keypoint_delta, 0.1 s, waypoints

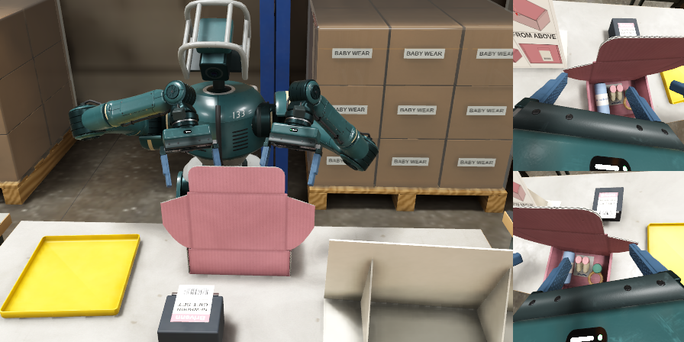R -153 587 1121, 18 76 -62, -96 0 -27, 106. L 63 582 1115, -22 76 -61, -94 0 35, 107. Base. Camera 827, -1 45 89, 100 1 0

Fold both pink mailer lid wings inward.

R499511465500501499500500500 L495513460500501500500501500 B500500500
